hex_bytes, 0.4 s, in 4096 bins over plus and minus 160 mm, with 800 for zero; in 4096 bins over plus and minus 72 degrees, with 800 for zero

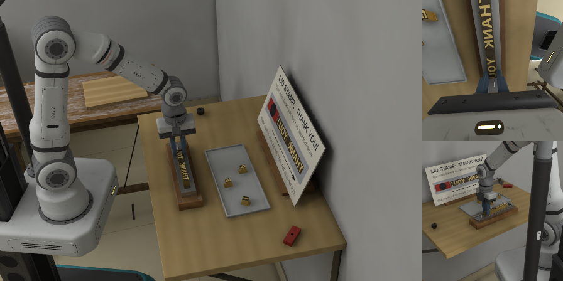R -158 1178 1361, 0 100 0, -98 0 -19, 17. Camera 1242, -3 64 77, 100 5 0

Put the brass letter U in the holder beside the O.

8458047F37FF7FB800BC2
